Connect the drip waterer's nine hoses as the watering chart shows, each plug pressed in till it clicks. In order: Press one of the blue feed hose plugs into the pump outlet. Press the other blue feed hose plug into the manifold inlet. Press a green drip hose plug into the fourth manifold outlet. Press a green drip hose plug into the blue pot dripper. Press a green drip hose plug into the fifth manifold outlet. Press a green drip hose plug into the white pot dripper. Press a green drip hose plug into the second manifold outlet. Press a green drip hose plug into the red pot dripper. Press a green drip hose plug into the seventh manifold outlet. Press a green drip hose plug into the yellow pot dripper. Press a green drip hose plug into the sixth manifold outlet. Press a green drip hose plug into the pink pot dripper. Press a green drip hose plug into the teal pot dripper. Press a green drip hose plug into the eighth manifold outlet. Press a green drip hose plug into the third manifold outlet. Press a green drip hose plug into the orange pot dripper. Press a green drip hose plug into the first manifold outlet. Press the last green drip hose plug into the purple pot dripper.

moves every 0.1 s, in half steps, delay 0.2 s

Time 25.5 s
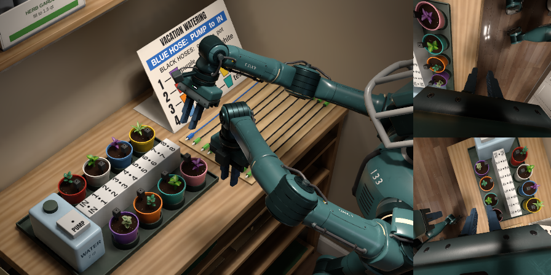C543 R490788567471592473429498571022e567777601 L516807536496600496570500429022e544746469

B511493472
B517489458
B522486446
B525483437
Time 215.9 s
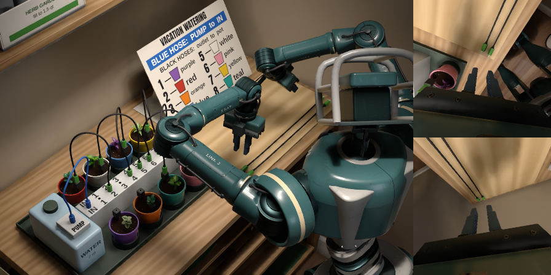C543 R574833662547579540435500576021e620764633 L528840596492599486586500449022e483776548

R569556550498488504500e569526515 L518538524476512518500
R561550547498488504500e563528511 L516534524478512516500
R552542540498488504500e561540510 L512528521480510514500
R543536531496490504500 L508522519485510512500
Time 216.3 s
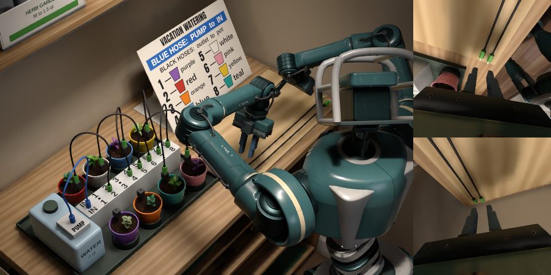C543 R589846673541581542429500570021e635771637 L532849601478593469582500442022e498781562

R535528526498492502500 L506516515489510509500
R522518518500494502500 L503510510493506505500
R513510511500496502500 L501508506498504504500
R508506505 L500504504
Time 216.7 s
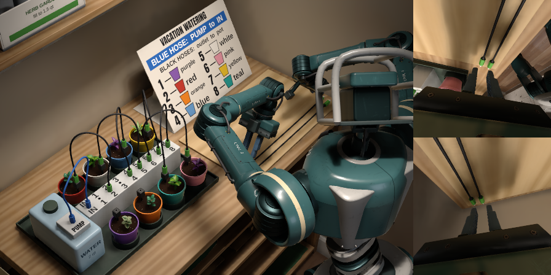C543 R597852679536583543424499565021e643776638 L533852605470587462578500437022e507784567

R504504502498498500500 L500502502498502502500
hold
R500500500500500500500 L502500500500500500500
hold
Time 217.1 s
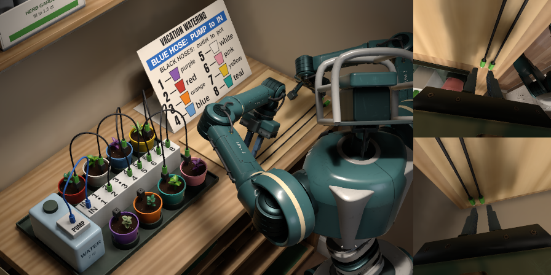C543 R597853680536583543423500564021e645776638 L533853605468586461577500436022e509785568

hold
hold
R494512497 L503512506
R491524493 L507524511
R491530493 L509530513500502500500
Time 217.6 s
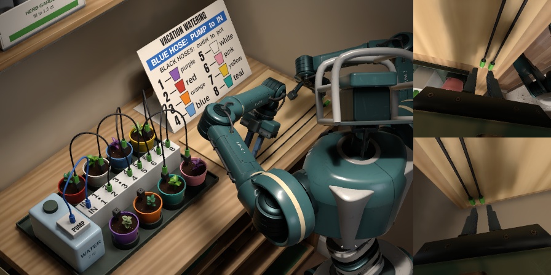C543 R597853680536583543423500564021e644777638 L533853605468587462577500436022e509785569

R490530495 L507530511
R494528495 L505528507
R498526498e496522504 L502526502
R498520500e502522502 L500520502
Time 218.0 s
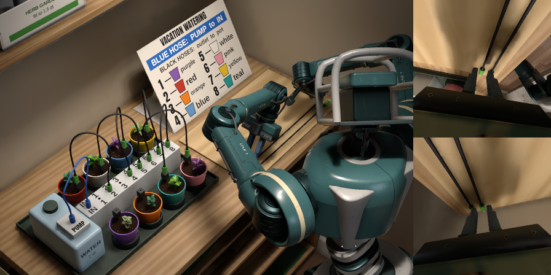C543 R595860678536583543423500564021e641780639 L535859608468587462577500436022e513790570

R498514504e500520502 L496514504
R491506509 L489508509
R487502513 L485502512
R487500509 L489500509
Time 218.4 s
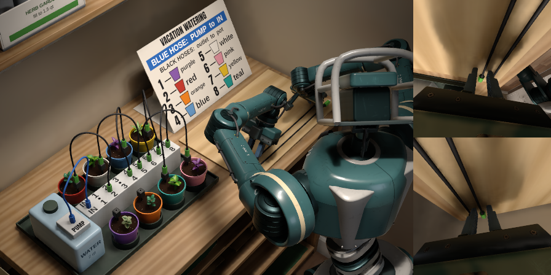C543 R595864679536583543423500564021e640784639 L534863609468587462576500436022e513792570

L494500503
R504498496 L504500496
R511498491 L511498491
R509500493 L509498493
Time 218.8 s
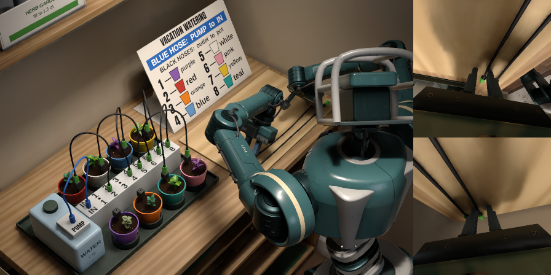C543 R593864680536583543423500564021e639784639 L533864610468587462577500436022e513792570

R504500496 L502500496
hold
hold
R504500504502502498500 L498500496498500502500
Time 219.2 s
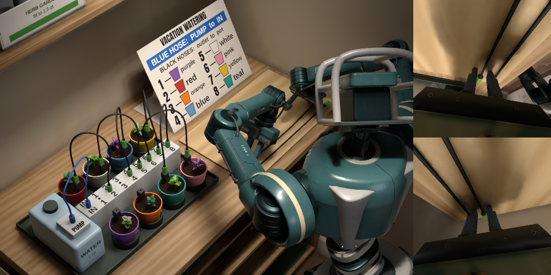C543 R594864679536583543423500564021e641784639 L534863609468587462577500436022e513792570

R507500507505500494500 L497500492496500504500
R511500513509500491500 L491500487491502507500
R516500518511500489500 L484500482489504511500
R518500520513500487500 L482500480487504511500
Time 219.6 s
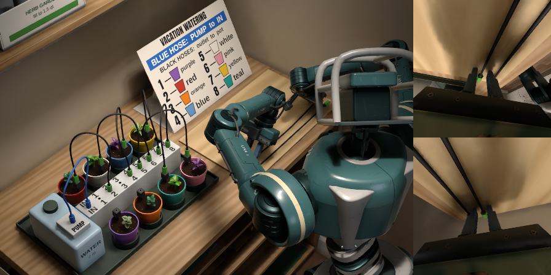C543 R595864680538581545423500564021e640784639 L533863608466585460576500436022e514792571

R516500520513500489500e494512501 L484500480487502511500
R512500515511498491500e504514500 L488500485489502509500
R509500509507500495500e504514500 L491500491493502505500
R504500504
